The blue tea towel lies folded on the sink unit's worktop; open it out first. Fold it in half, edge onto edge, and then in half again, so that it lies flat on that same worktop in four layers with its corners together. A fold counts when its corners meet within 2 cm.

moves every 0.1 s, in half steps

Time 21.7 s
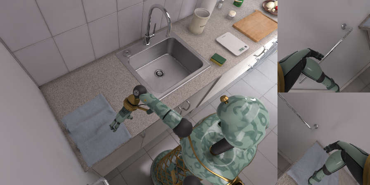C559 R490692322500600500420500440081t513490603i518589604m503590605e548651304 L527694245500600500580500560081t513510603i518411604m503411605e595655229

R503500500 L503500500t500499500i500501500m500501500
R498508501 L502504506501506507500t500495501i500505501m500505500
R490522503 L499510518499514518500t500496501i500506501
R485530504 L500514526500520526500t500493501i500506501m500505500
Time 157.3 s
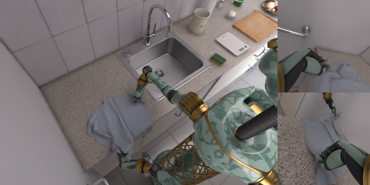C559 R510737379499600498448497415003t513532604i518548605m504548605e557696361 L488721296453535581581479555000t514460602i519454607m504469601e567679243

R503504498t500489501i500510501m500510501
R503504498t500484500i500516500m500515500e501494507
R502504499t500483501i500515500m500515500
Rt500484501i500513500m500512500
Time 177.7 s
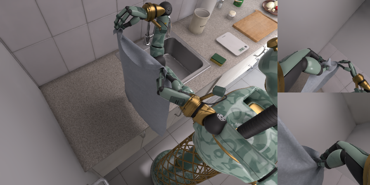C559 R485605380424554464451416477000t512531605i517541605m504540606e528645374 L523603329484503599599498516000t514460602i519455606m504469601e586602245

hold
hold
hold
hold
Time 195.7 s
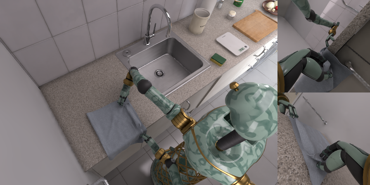C559 R487736372484594470456465417019t513526604i518558606m503556605e517676363 L519750322444565552547576456032t513483605i518439605m503439605e568716240

L505500496t500502500i500498500m500497501
Rt500492501 L511508489
R504498499t500492501 L520518477t500497500i500501500m500502500
R504486499i500499500 L530522464
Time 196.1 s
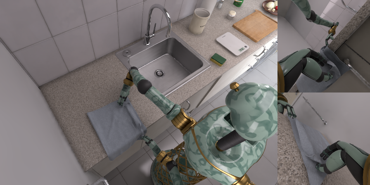C559 R487735372484594470456466417023t513521604i517557605m503557605e516676362 L522752318444565552547576456031t513483605i518439605m503439606e569717238

R504472499t500493501 L537520453
R509460498t500500501e503480498 L538512445
R513452500t500504500e508474501 L534502440
R514456505t500505500e511480504 L526496449
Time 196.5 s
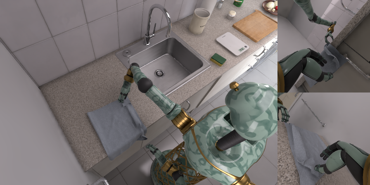C559 R488726373484594470456466417025t513519605i517557605m503557605e517671361 L529754306444564552547576456031t513482605i518439605m503439605e573716228

R512466506e513484507 L517494464
R508482504 L509496483
hold
hold
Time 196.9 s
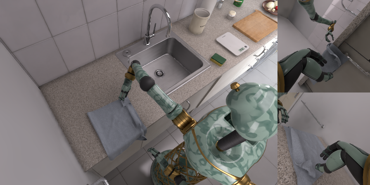C559 R489723374484594470456466417022t513522605i517557605m503557605e519668362 L531753303444565552547576456031t513482605i518439605m503439605e575715223

hold
R505498496
hold
L503500498
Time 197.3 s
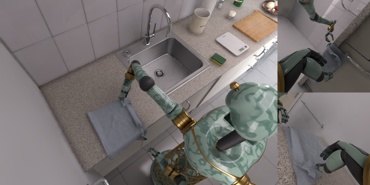C559 R489723374484594470456466417022t513522605i517557605m503557605e518668361 L531753303444565552547576456031t513482605i518439605m503439605e575715223

hold
hold
L502500499
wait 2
R502498493512500493500t500492500i500508500m500508500
